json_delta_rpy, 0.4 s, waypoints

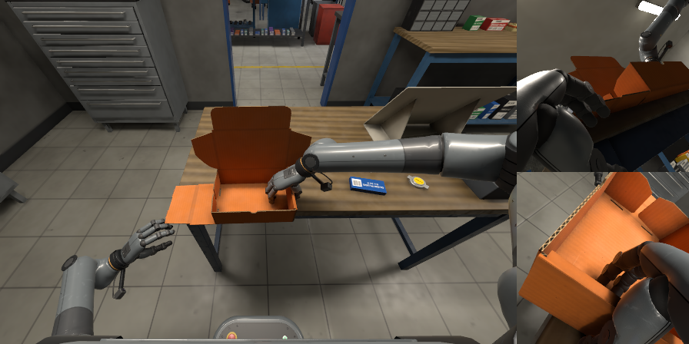R 508 -88 821, 1 -8 -100, 0 100 -8, 57, tips 17 11 123, 27 89 124, 6 81 124, -15 76 121. L 398 306 748, 52 -77 -37, -22 30 -93, 58, tips 17 -9 124, 27 -84 125, 6 -84 124, -16 -84 121. Base. Head 0 49. Camera 125 2 1391, 66 0 -75, 0 -100 0

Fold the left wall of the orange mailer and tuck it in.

{"right": {"position": {"x": -0.4, "y": -6.8, "z": -14.1}, "rotation": {"roll": -2.5, "pitch": 0.0, "yaw": 0.0}, "grip": 0.56, "thumb": {"thumb_x": 0.0, "thumb_y": 0.1, "thumb_z": 0.0}, "index": {"index_x": -1.0, "index_y": -7.8, "index_z": 0.7}, "middle": {"middle_x": 0.0, "middle_y": 0.2, "middle_z": 0.0}, "ring": {"ring_x": -0.3, "ring_y": -0.2, "ring_z": 0.0}}, "left": {"position": {"x": 14.1, "y": -19.2, "z": 36.9}, "rotation": {"roll": 1.6, "pitch": -0.7, "yaw": -2.5}, "thumb": {"thumb_x": 0.1, "thumb_y": 0.1, "thumb_z": 0.0}, "index": {"index_x": -0.2, "index_y": -0.4, "index_z": 0.0}, "middle": {"middle_x": 0.0, "middle_y": 0.2, "middle_z": 0.3}, "ring": {"ring_x": -0.1, "ring_y": -0.9, "ring_z": 0.0}}}
